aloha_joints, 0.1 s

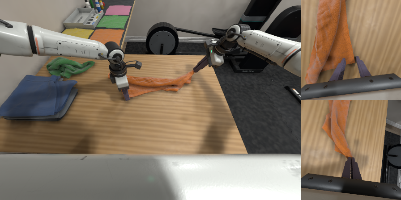R joints 80 37 -90 54 -83 62 -76, 660 -276 862, 26 25 -93, 97 -2 26, 3. L joints 98 22 -123 85 -79 61 -15, 499 132 824, 0 0 -100, -95 -30 0, 42. Torso joints 373. Base. Head 0 57. Camera 140 0 1329, 54 0 -84, 0 -100 0
[1.703, 0.392, -2.149, 1.483, -1.380, 1.065, -0.263, 0.33, 1.397, 0.642, -1.566, 0.946, -1.445, 1.087, -1.331, 0.03, 0.373, 0.000, 0.000, 0.000, -0.001, 0.998]

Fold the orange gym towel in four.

[1.685, 0.390, -2.155, 1.479, -1.393, 1.049, -0.258, 0.33, 1.397, 0.642, -1.566, 0.945, -1.445, 1.087, -1.331, 0.05, 0.373, 0.000, 0.000, 0.000, -0.001, 0.997]
